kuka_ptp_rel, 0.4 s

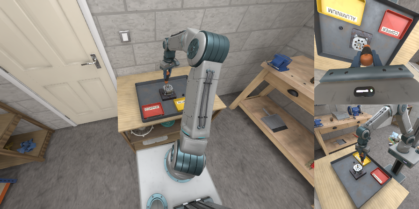R joints 24 34 24 84 -14 65 -22, 620 -75 262, 0 1 -100, -41 91 0, 31. Torso joints 553. Base. Camera -4 135 757, 60 -13 -79, -21 -98 0

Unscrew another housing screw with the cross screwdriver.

PTP_REL {A1 6.54, A2 2.48, A3 11.03, A4 -0.29, A5 -7.54, A6 1.88, A7 -45.54}
GRIP(0.1)
